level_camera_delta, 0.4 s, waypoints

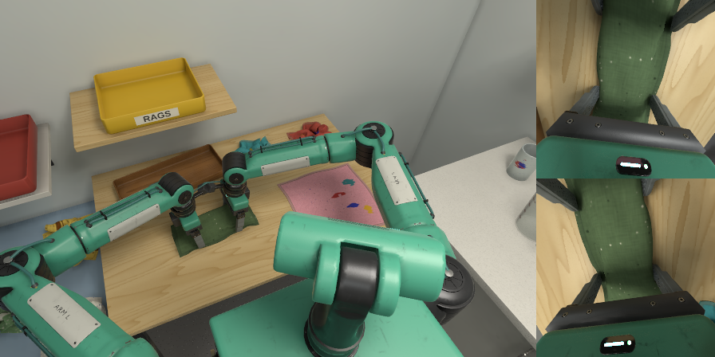R -106 904 655, -10 99 -4, -44 -1 90, 93. L -216 904 598, 9 99 5, 44 0 -90, 93. Base. Camera 921, 0 74 67, 100 -1 0

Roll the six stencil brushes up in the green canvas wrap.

R520500469500504500500 L518500474500503500499 B500500500
